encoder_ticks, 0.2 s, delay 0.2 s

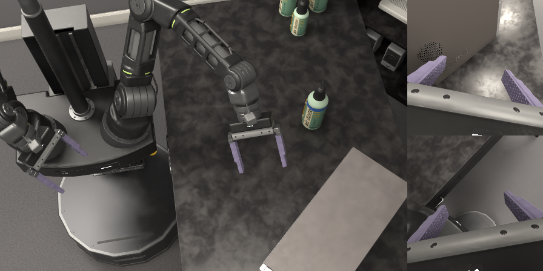R joints 13 -43 40 138 32 60 135, 279 0 284, 30 47 -83, 80 -59 -4, 110. L joints 8 -33 -30 116 -12 44 122, 357 529 298, 66 14 -74, -13 -95 -29, 110. Torso joints 595. Camera 921 338 1683, -44 3 -90, 15 99 -4
2193,1558,2503,3620,2412,2729,3588,110,2137,1670,1712,3373,1916,2547,3441,110,595

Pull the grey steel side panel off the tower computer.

2192,1558,2505,3621,2413,2727,3589,110,2184,1719,1677,3359,1829,2366,3435,110,595
